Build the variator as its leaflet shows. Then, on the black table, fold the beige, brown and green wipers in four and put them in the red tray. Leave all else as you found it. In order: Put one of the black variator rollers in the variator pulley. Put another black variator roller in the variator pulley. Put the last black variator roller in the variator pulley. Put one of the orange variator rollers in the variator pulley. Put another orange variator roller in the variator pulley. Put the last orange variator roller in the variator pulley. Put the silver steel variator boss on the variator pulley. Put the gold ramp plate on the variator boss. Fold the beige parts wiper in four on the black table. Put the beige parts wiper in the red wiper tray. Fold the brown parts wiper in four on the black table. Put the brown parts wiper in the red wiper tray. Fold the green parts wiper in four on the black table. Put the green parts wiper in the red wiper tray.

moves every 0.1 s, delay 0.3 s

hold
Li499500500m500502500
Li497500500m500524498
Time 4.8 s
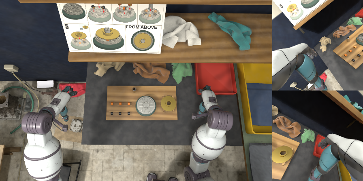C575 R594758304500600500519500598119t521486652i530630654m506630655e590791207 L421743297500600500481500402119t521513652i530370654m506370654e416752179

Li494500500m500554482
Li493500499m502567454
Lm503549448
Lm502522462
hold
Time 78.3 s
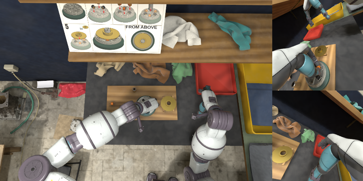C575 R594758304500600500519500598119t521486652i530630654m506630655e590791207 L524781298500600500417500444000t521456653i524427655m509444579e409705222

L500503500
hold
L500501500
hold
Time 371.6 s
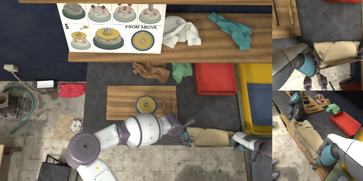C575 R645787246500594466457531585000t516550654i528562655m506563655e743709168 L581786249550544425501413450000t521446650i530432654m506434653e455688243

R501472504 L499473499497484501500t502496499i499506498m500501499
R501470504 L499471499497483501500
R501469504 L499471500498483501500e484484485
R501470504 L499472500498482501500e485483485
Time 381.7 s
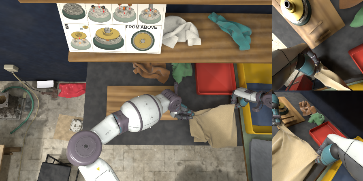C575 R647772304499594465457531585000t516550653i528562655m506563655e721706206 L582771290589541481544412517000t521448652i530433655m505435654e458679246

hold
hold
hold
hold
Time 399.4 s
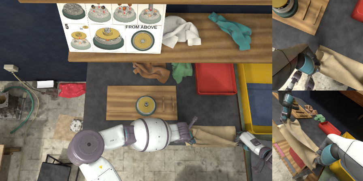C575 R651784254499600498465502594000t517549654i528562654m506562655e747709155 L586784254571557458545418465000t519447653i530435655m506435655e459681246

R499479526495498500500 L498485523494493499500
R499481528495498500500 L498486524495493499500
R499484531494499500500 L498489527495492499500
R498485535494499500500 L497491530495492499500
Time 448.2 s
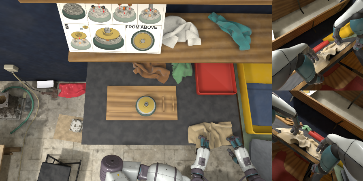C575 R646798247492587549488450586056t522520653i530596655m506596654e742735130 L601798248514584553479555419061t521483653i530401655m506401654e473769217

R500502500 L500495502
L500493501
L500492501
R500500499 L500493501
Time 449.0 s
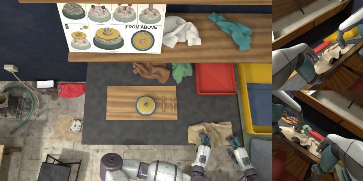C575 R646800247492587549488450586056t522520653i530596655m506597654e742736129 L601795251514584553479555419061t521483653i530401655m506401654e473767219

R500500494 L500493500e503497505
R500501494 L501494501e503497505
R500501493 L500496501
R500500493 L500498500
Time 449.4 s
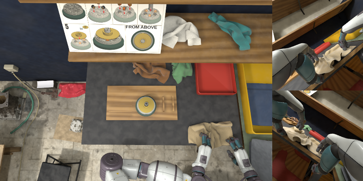C575 R646800245492587549488450586056t522520653i530596655m506596654e742735128 L601792251514584553478555419061t521483653i530401655m506401654e473767220

R500500493
R500500494
R500500494
R500500495
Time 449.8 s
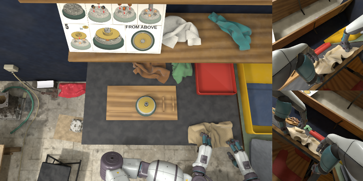C575 R646800242492587549488450586056t522520653i530596655m506597654e742734126 L601790251514584553478555419061t521483653i530401655m506401654e473766221

R500500496
R500500498
R500500499t500498500i500502500m500501500
R500499499t500496500i500505500m500504500
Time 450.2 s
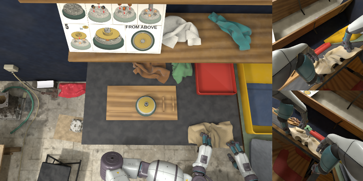C575 R646800240492587549488450586056t522520653i530596655m506597654e743733125 L601790251514584553478555419061t521483653i530401655m506401654e473766221

R500498499t500496500
R500496499i500503500
R500495499
R500494499
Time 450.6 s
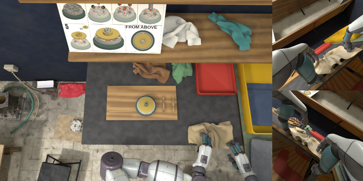C575 R646800239492587549488450586061t521518653i530599655m506599654e743733124 L601790251514584553478555419061t521483653i530401655m506401654e473766221

R500495499
R501496499
R501497499
hold
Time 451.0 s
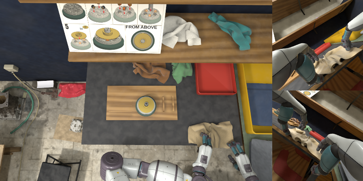C575 R646798239492587549488450586064t521516653i530600655m506600654e743732124 L601790251514584553478555419061t521483653i530401655m506401654e474766221

R500499500
hold
hold
R499501503 L500500499t500496500
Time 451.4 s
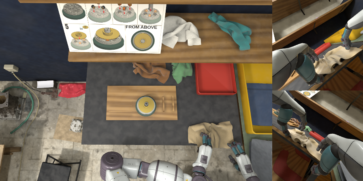C575 R646797239492587549488450586064t521516653i530600655m506600654e744731124 L601790251514584553478555419061t521483653i530401655m506401654e474766221

R498502507 L500501498i500502500m500502500
R497504512 L499502497i500504500m500505500
R496504515 L499502497t500496500i500503500m500501500
R496503515 L499502498t500499500i500501500m500501500
R497502514 L500501498t500496500i500503500m500503500
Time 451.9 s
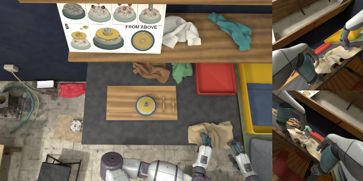C575 R645797240492587549488450586064t521516653i530600655m506600654e743732125 L601791250514584553478555419057t521480653i530402655m506401654e474766221

R497501513 L499501498t500496500i500505500m500505500
R497501513 L499501497i500505500m500505500
R498501511 L499502497t500496500i500505500m500505500
R499500509 L500502498t500496500i500505500m500505500
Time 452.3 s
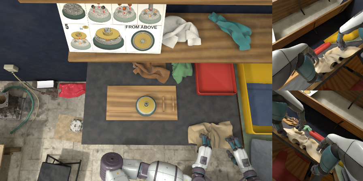C575 R644798246492587549488450586064t521516653i530600655m506600654e741736128 L601791249514584553479555419051t522477653i530405655m506405654e473767220

R500498506 L500502498t500496500i500505500m500505500
R500496504 L500502498t500496500i500505500m500505500
R500494502 L499502497t500496500i500505500m500505500
R500492501 L499501497t500495499m500501500
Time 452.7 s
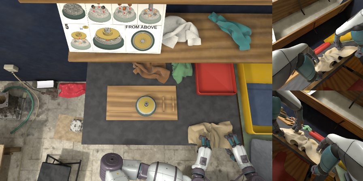C575 R643799251492587549488450586064t521516653i530600655m506600654e740739131 L601792248514584553479555419039t522472653i530412655m506411654e473767219

R500492501 L499501497t500489497i500507498m500503499
R500492500 L499502498t499498500i500502500m500503500
R500493500 L499502498t499498500i500504500m500505500
R500493500 L499502498t500501501
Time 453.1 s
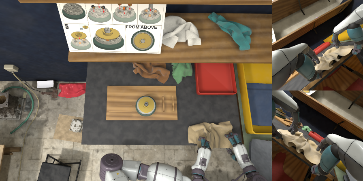C575 R643796251492587549488450586064t521516653i530600655m506600654e740738132 L600792247514584553479555419029t522467653i530418655m506416654e473768218

R500493501 L500502497t500498500i500504500m500505500
R500493500 L500502497t500497500i500504500m500505500
R500494500e502495503 Li500504500m500505500
R500496500e501496503 L499501498t500497500i500504500m500505500e501498502
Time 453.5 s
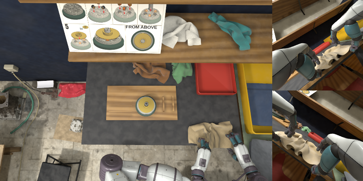C575 R643793251492587549488450586064t521516653i530600655m506600654e741737133 L600793246514584553478555419021t521463653i530423654m506421654e472768218

R500497500e500498501 L499501498t500497500i500504500m500505500
L499502498i500504500m500505500
L499502497t500497500i500504500m500505500
L499502497t500497500i500505500m500505500
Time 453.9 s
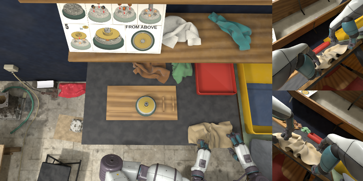C575 R643791252492587549488450586064t521516653i530600655m506600654e742736133 L600794245514584553479555419013t521460653i530427654m506427654e473768218

Lt500497500i500505500m500505500
Lt500497500i500505500m500505500
Lt500497501i500505500m500505500
Lt500497501i500505500m500505500
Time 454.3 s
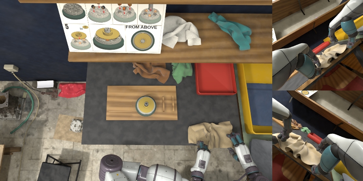C575 R643791251492587549488450586064t521516653i530600655m506600654e742736133 L599795244514584553479555419004t522457653i530432655m506433655e472768217

Lt500496500i500504499m500503500
Lt500493500
Lt500495499i500503499
Lt501487496i500507497m500503498
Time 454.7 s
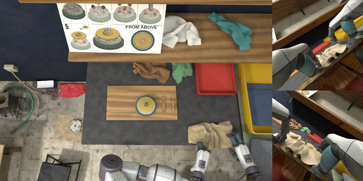C575 R643791251492587549488450586064t521516653i530600655m506600654e742736133 L599795244514584553479555419000t522455654i530436655m506439655e472768217

Lt502478492i499512495m500506497
R500500501 L500500499501500500500t503473490i499515494m501507496
L500501498502500500500
R500499502 L500502496505500499500
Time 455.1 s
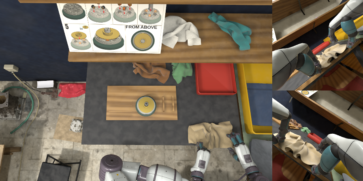C575 R643791251492587549488450586064t521516653i530600655m506600654e742736133 L599795244514584553479555419000t521455654i530439654m506441654e472768217

R500499503 L499504494507500498500
R500498504 L499504493509500498500
R500499504 L499505493509500497500
R499499504 L499504494509500497500
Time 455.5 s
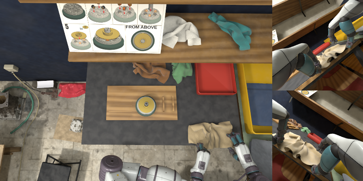C575 R643791252492587549488450586064t521516653i530600655m506600654e741736133 L599795244515581556479558422000t521454654i530440654m507443653e472769216

R499500503 L499503495507500498500e500503496
R500499502 L500502496505500499500
hold
Rt500502500i500499500 L500501499502500500500t502476492i499512495m500502499
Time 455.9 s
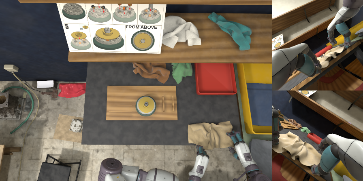C575 R643790254492587549488450586064t521516653i530600655m506600654e741736134 L599796241518573566481568429000t521454654i530440654m507443653e471771212

R500501498t500505500i500497500m500499500 L500501501503500499500t501486495i499503498m499496500
R500502497t500502500i500499500 L500503501504500499500t500493498i499496500m499492501
R500502497t500503500i500496500m500495500 L501503501505500499500t500500499i499490501m499488502
R500501498t500504500i500495500 L501504501504501499500t501496499m500493501
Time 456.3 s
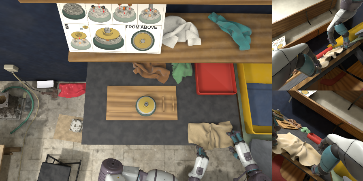C575 R643790254492587549488450586062t522518653i530600655m506600654e741736134 L599796241518570569482572433000t521454654i531440654m506442653e472772212

R500501498m500495500 L500505502503502499500t502500500i500489500m500494501
R501502497t500504500i500495500m500495500 L499506503502503499500t501500500i500496499m500499500
Rt500504500i500496500m500495500 L500506503501504499500t501505500i500497499m500496500
R500501497t500504500m500499500 L500505503501505500500t500504500i500500499
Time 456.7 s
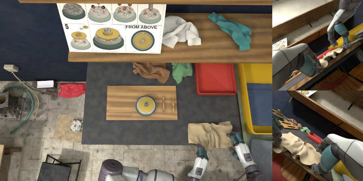C575 R643791253492587549488450586054t522521653i530595655m506596654e741736134 L600797241520566573482575437000t521452653i530432655m506432654e472773211

R500501498t499500500i500499500m500499500 L501506503500505500500t500506500i500496500m500493500e494491505
R500502498t500502500i500497500m500497500 L501505503t500503500i500498501m500496501e496493505
R501503498t500504500i500495500m500495500 L501503504499502500500t500505500i500495501m500494501
R501503497m500495500 L501501505t500507500i500493500m500492500
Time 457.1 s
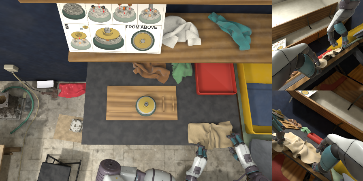C575 R643791252492587549488450586045t522525653i530591655m506592654e741736133 L600799242524564573479577440007t521456653i530428654m506428654e469771211

R501502497t500505500i500495500m500495500 L501501507t500510500i500487500m500487500
R500501498t500504500i500495500m500495500 L500499507t500510500i500487500m500490500
R500501498t500504500i500495500m500495500 L500497505i500493500m500496500
R501501497t500505500i500495500m500495500 L500496503i500499500
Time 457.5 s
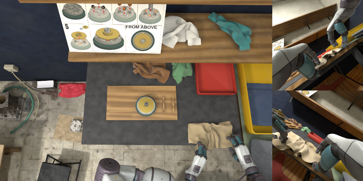C575 R644792250492587549488450586036t522529653i530586655m506586654e741736132 L600800244526564572478577440025t521464653i530419654m506417654e468768213

R501501497t499505500i500496500m500495500 L500496501
R501502497t499505500i500495500m500495500 L500495500
R500502498t500505500m500496500 L500493500
R500502498t500505500i500495500m500495500 L500493501
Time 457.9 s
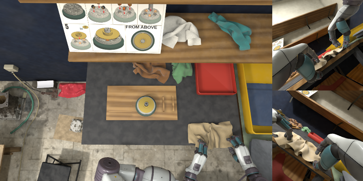C575 R644792250492587549488450586026t522534653i530580655m506581654e742735131 L600799246526565572478576439037t521470653i530413654m506412654e468768214

R500501498t500505500 L500494501
R501502497t500505500i500495500m500495500 L500494500
R501502497t500503499i500498499m500499499 L500494500e501498504
R501502497t501508497i500494498m500497499 L500495500
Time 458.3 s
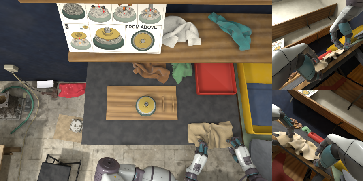C575 R644793249492587549488450586015t522540654i530575655m506575654e742735130 L600796246526565572478576439037t521471653i530413654m506413654e467767214

R500501497t500501500i500499500m500499500 L500496500
R500501498t499502501i500498501m500497501
Ri500499501m500496500 L500499500
Rt500503500i500496500m500495500
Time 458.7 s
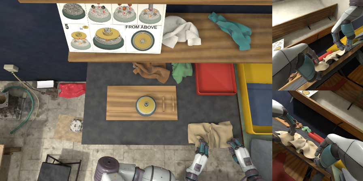C575 R644794248492587549488450586004t522546652i530570653m506572654e742735130 L600794246526565572478576439037t521471653i530413654m506413654e467767215

Rt500505500i500495500m500495500
Rt500505500i500495500m500496500
Rt500505500i500495500m500495500
Rt500506499i500493499m500495500
